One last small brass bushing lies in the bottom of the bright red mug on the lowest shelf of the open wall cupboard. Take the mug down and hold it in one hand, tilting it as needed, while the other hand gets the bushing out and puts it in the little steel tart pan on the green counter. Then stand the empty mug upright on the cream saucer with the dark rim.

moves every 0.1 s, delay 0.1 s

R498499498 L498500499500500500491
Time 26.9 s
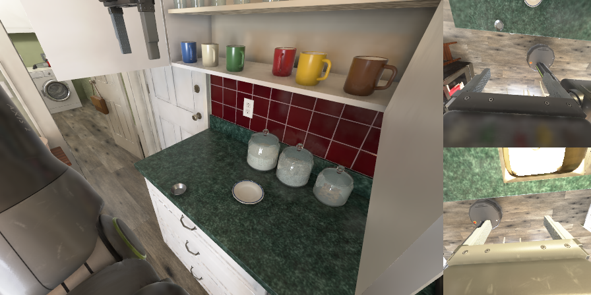C534 R660585193500600500573500432110e613540137 L457515358500600500573500432110e416490305

L498502501501500499500
L498506503502500497482
L500513507504500494500
L503519511506499492472
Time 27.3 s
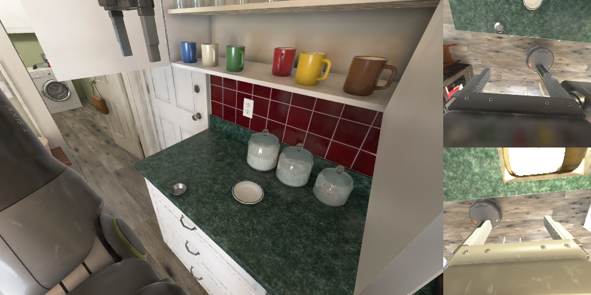C534 R660585192500600500573500432110e613541137 L457517359503600502573500432109e414492306

L509522514507500489500
L516523516508501487485
L522522516509501486500
R498500499 L526519516510502486491
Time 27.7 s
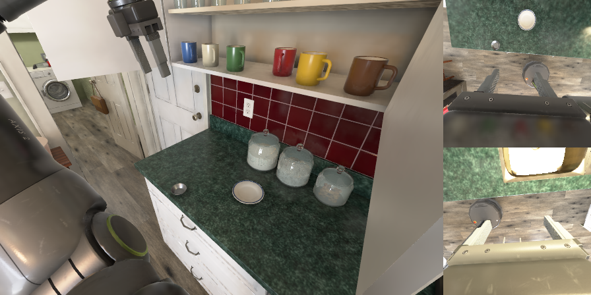C534 R661585192500600500573500432110e614541137 L465528367523596515572494431072e403510316

L529515518510502486500
L532511521510501486491
L534510525510501486500e508539533
L535510529510500486496e516547539
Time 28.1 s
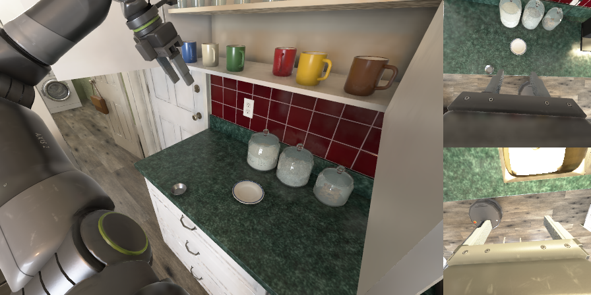C534 R660585192500600500573500431110e614540137 L477533375540587527569490429054e402523327

L536509532510498487500
L537508532511497489500
L540503530512496489500
L542497527512496489500
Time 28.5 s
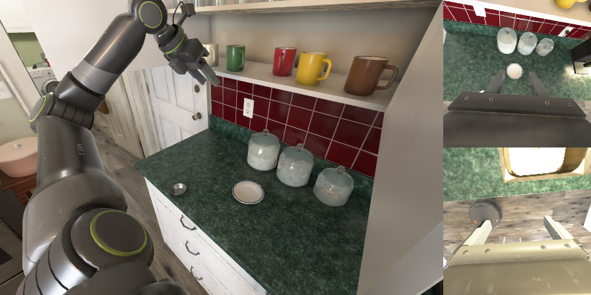C534 R660585192500600500573500432110e614540137 L497537391556570544570489429050e417549347

L542491526513496490500
L541487526512496491500
L539486527511495491500
L537487529509493492500
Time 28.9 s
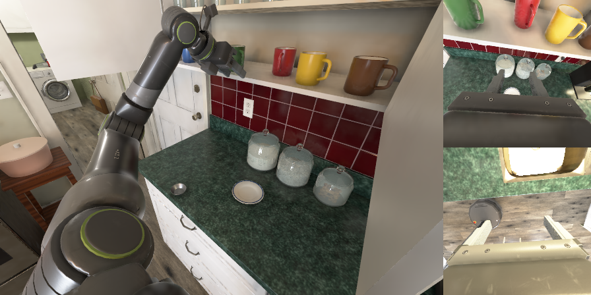C534 R660585192500600500573500432110e613540137 L516533404562553558572490432050e440562358

L536489530508492495500
L536492530507491497500
L533497528505491500500
L529501523504492504500
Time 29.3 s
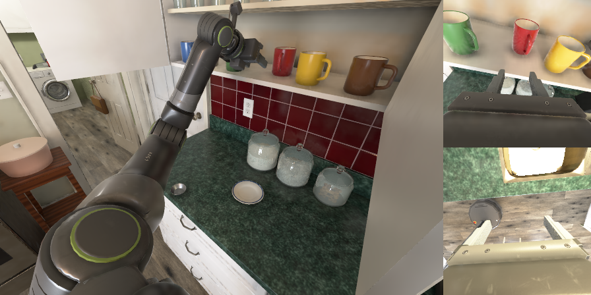C534 R660585192500600500573500432110e613540137 L531529415558544569579492439050e461567361

L521502516503494505500
L512503511501496504500
L504502506501498503500
hold
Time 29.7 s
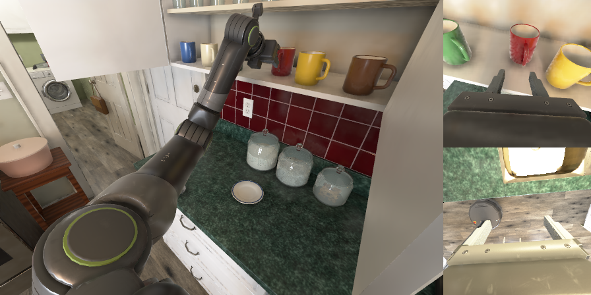C534 R660585192500600500573500432110e612539137 L540530422549545574584499445050e479567360

hold
hold
hold
L499500500
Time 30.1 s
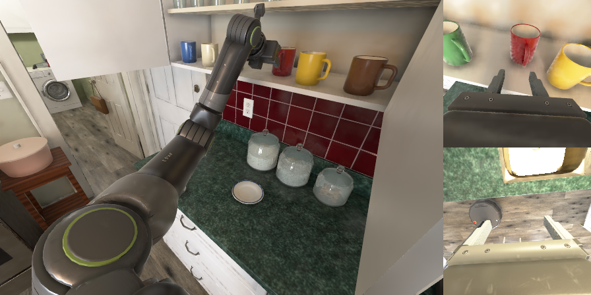C534 R660585192500600500573500432110e613540137 L540531422549545575584500445050e481567359

L500501500
L502502500
L506505502
L512509507
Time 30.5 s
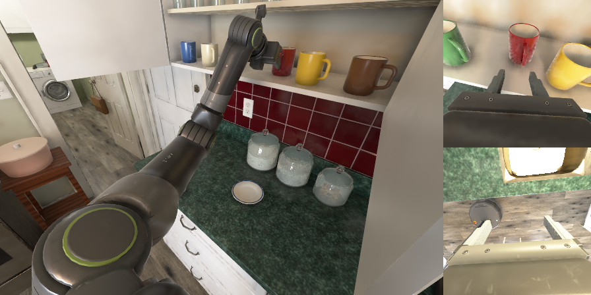C534 R660585192500600500573500432110e613540137 L542531423549545575584500445050e481567359

L517511512
L516510516
L513507518
L509503516
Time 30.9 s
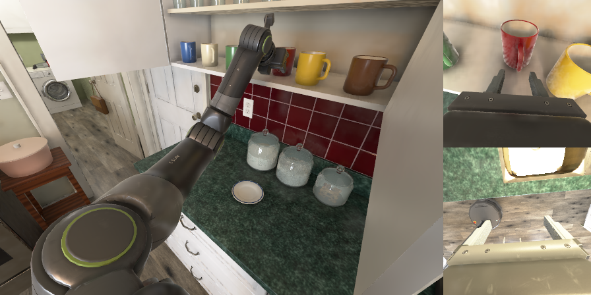C534 R660585192500600500573500432110e612540137 L550537430549546575584500445050e488567357

L505502512
L502500507
L500500504
L499500502
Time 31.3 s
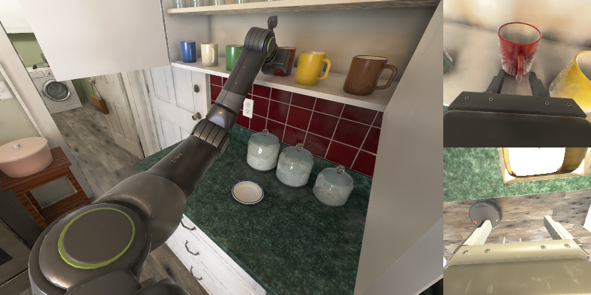C534 R660585192500600500573500432110e612539137 L552537434549545575584500445050e491565357

hold
hold
L498499499499500500460
L498499499499500500460
L498500500500500499460
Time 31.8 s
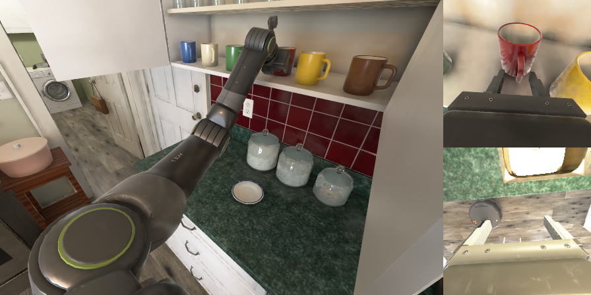C534 R660585192500600500573500432110e612539137 L552537434549546574584500445050e491565357

L497500500500500499460
L497499500500500500466
hold
hold
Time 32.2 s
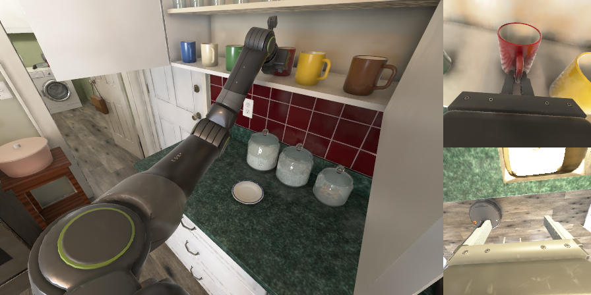C534 R660585192500600500573500432110e612539137 L552537434549546574584500445010e491565357

hold
hold
L498497499
L497494498
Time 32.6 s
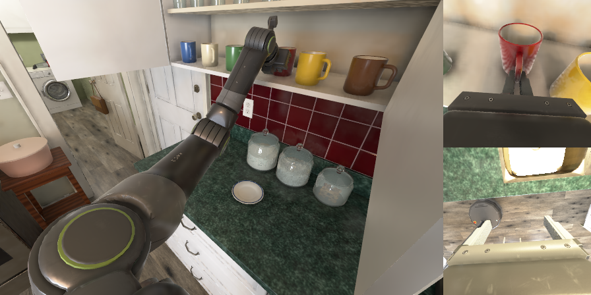C534 R660585192500600500573500432110e612539137 L552537434549546574584500445010e491565357

L495490495
L491487491
L486489485501501499500
L481492480501502499500
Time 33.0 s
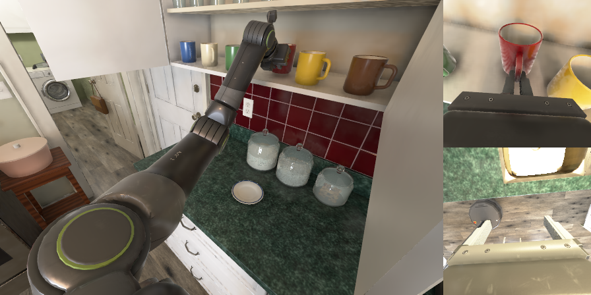C534 R660585192500600500573500432110e612539137 L549533430549546574583500445010e488564357

L479496476501503499500
L478498475500503500500
L478499476500503500500
L480498478
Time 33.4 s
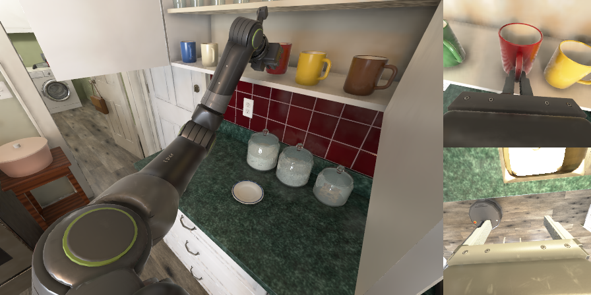C534 R660585192500600500573500432110e612539137 L541532420552546572581500441010e479568359

L485499483501502499500
L491499489
L495499494
L498499498500500500500
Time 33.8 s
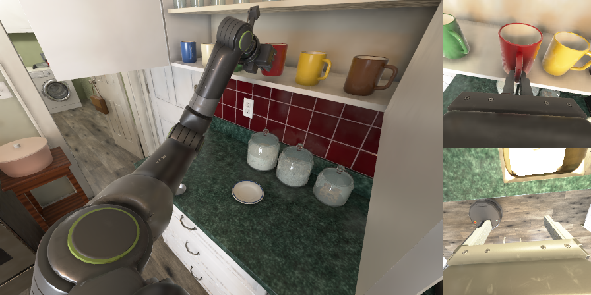C534 R660585192500600500573500431110e613539137 L537532414554546571580500440010e473569360

hold
hold
L497498499501500499500
hold
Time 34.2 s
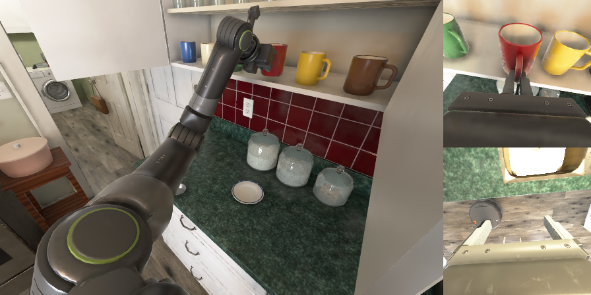C534 R660585192500600500573500432110e612539137 L537532415554546571580500440010e473569360

R495501500501499499500 L495498497
R492504504502497499500 L493499493501501499500
R488509512504495499500 L487499487501502499500
R484514520506492499497 L480498480501503499500
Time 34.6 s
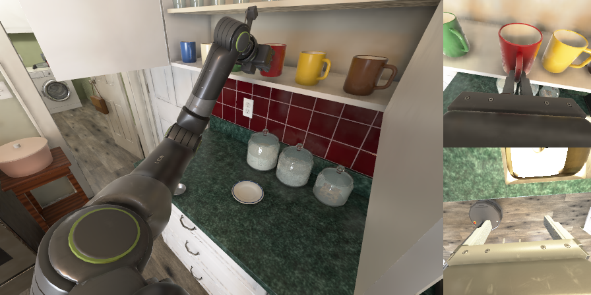C534 R659586195501600502575501434110e612538137 L535533412555545570579500439010e471570360

R478516527508489499500 L474498474501504499500
R474517533511487498500 L470498470501505500500
R471519536512487499500 L470500468500506500500
R469519536513488500500 L473503469500507499500
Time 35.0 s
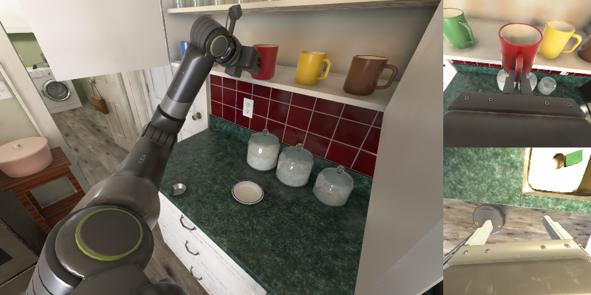C534 R649596211501598517587508451107e614547136 L523532399560545566574500433010e448567359

R472523535514490503500 L482510471501509499500
R477530532514493506497 L492517473501512500500
R480533532514493507500 L502523475500515500500
R481532532514491507500 L509529477500517499500
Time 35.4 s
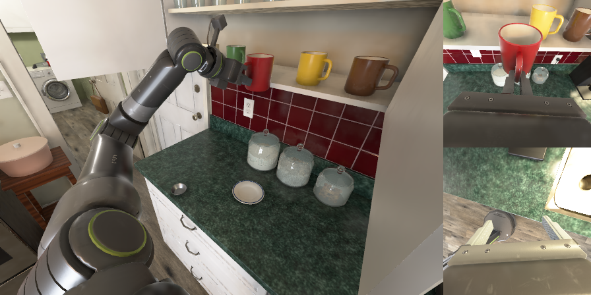C534 R639608227490592538591524466104e617571140 L519540388571545554561500421010e425562352

R481528532513489505500 L512532479500518499500
R480524531513488503500 L511532480501518500500
R480522530512488501500 L511532479501518500500
R480520529512488500497 L510532478500518499500
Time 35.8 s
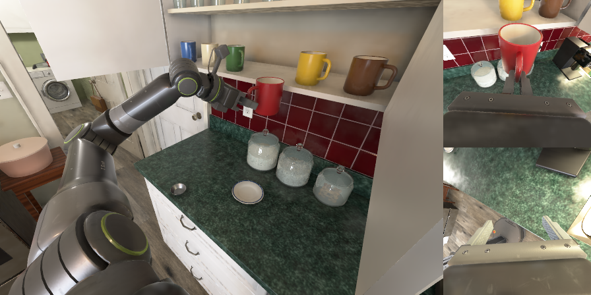C534 R630620242477582552594533488104e614596149 L525555378583545533536501407010e417566347

R480518529513488499497 L511532478500518499500
R480517528513488499500 L511533479501518500500
R480516528512488498500 L513533477501517500500
R480515529512488497500 L515534476500516499500
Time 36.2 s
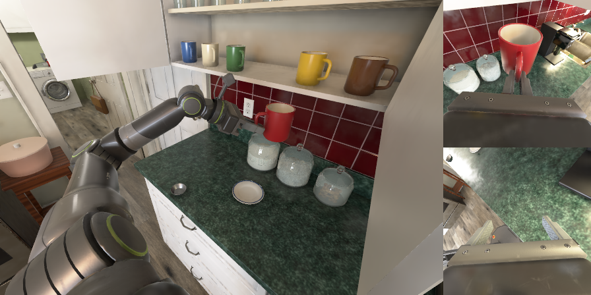C534 R622627254469573561594532510104e609610157 L530568370588545511512501401010e418575346

R479515529513489497500 L517536474500516499500
R478515528513489497500 L519538472500516500500
R477515528512488496500 L520538471500515500500
R476514529512489496500 L521538471501514499500
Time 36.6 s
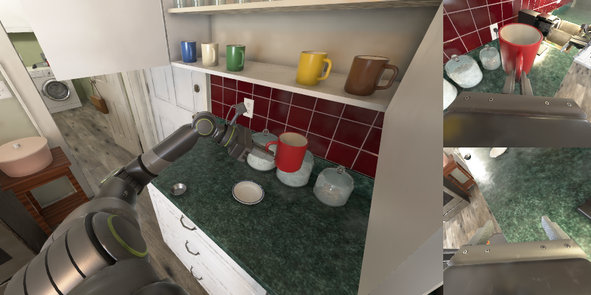C534 R613634267460562568592523533101e599625170 L538586358589545489487501401010e429596344

R475514530513489496500 L522538471501514499500
R473514530513489495500 L521538470500514500500
R473512527512490496500 L521538471500514500500
R475510523510491496500 L521538471500514500500
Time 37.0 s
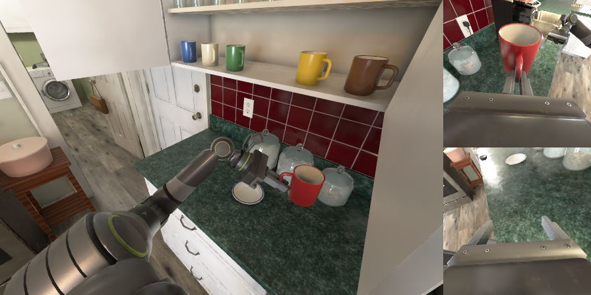C534 R600642283451550571584508553101e584637188 L549606344583545468463501407010e451621332

R480507518508493497500 L521539471500515500500
R486504511505496498500 L521539471500515499500
R492502505503498499500 L521538471500514499500
L520538471500514500500
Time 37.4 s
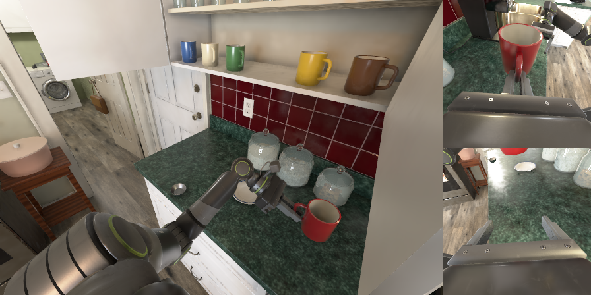C534 R594644289447546571580500559101e579639194 L558622333575545451445502417010e464630321

L520539472500514500500
L520539473500514500500
L519535475500513500500
L516530478500511499500
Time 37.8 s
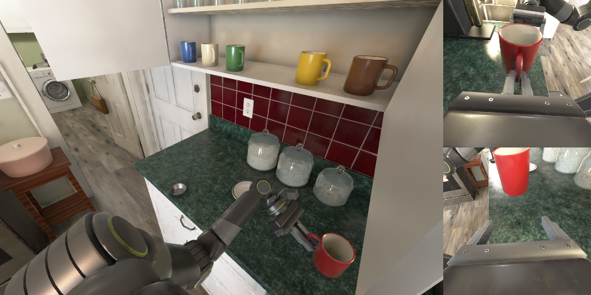C534 R593644289447545572580500560101e578640195 L568642320560546434426501433010e482635308

L511523483500508499500
L506515489500505500500
L503507494500503500500
hold
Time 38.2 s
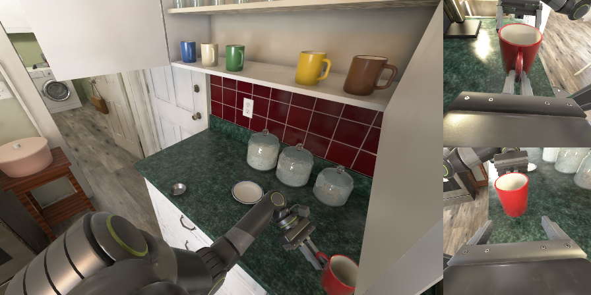C534 R593644289447545572580500560101e578640195 L572650314553546429420501440010e488634305

hold
hold
L498498500499500499500
hold
R498499499
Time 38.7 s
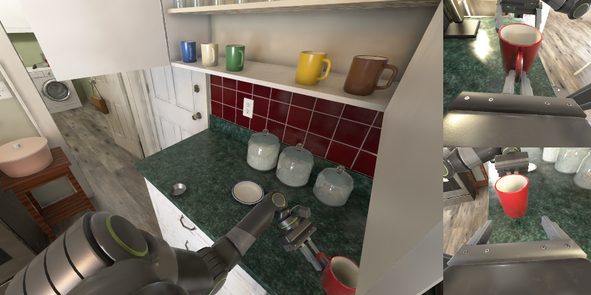C534 R593644289447545572580500560101e578640195 L572650314554546429420501440010e488634305

L499499499499500500500
hold
L499498499
hold
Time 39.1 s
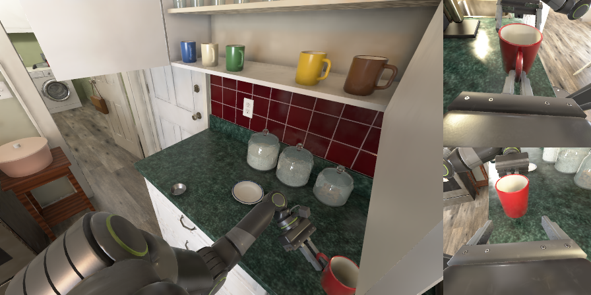C534 R593644289447545572580500560101e578640195 L572650314553546429420501440010e488634305

R498499500
R495500503
R491501507
R486503513
R482505518
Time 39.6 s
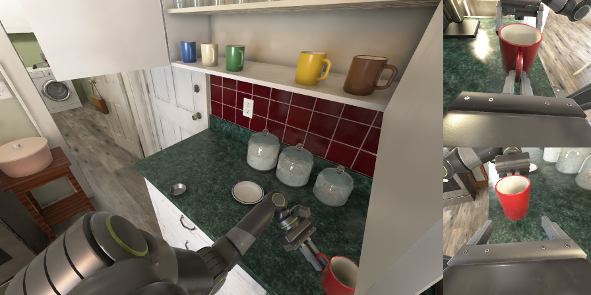C534 R590645292447545572580500560101e576640197 L572650314553546429420501440010e488634305

R480507521
R480508522
R482507520
R485505517
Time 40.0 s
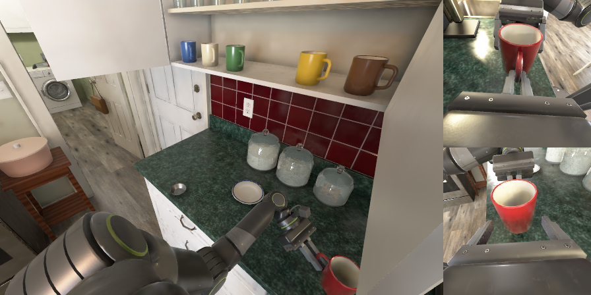C534 R582649302447545572580500560101e565642208 L572650314553546429420501440010e489634305

R489503513
R492501509500499500500
R494500506
R496499503
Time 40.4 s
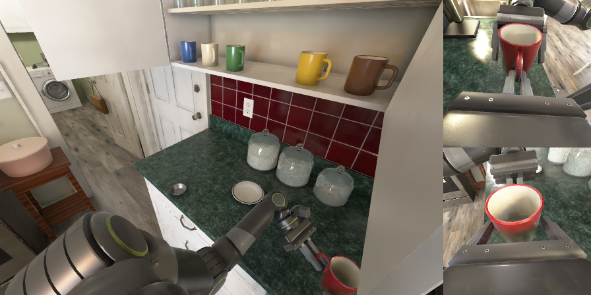C534 R578650307446545571580500560101e562642212 L572650314553546429420501440010e489634305

hold
R499500499
R500500499500501500464
hold
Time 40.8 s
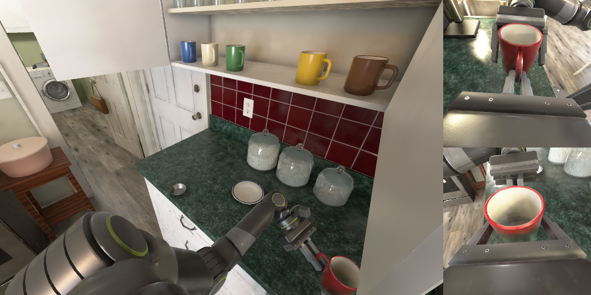C534 R577650308446545571580500560101e561641213 L572650314553546429420501440010e489634305

R499499499
hold
hold
hold
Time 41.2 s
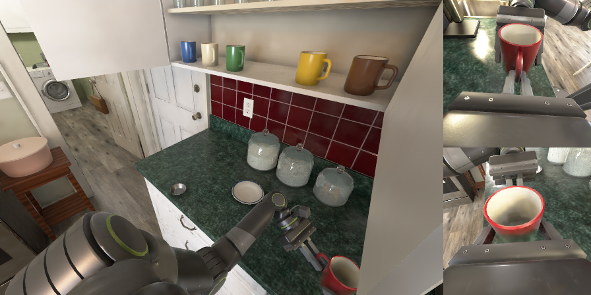C534 R577650308447545572580500560075e561641213 L572650314553546429420501440010e489634305

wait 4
L500499499500500500526
hold
hold
hold
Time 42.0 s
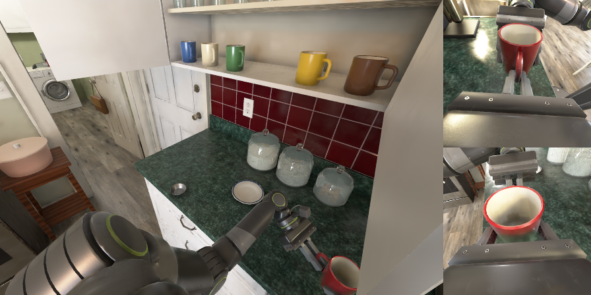C534 R577650308447545572580500560075e561642213 L572650314553546429420501441016e489634305

hold
hold
L498499500
L495498505
